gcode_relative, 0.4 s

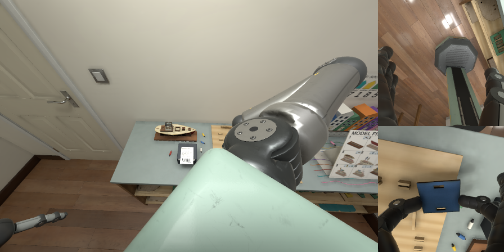R 146 -424 88, 1 1 -100, 63 78 1, 47, tips 0 -35 131, 23 83 143, 0 30 131, -23 82 143. L 432 222 303, 0 0 -100, 0 -100 0, 126, tips 0 76 145, 23 -74 147, 0 -74 147, -23 -74 147. Base. Head -51 49. Camera 102 -62 769, 42 -51 -75, -78 -63 0

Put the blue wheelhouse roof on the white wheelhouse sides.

T1 G91 G1 X39.5 Y-1.0 Z36.0 A0.2 B-0.2 C16.1 S32.6
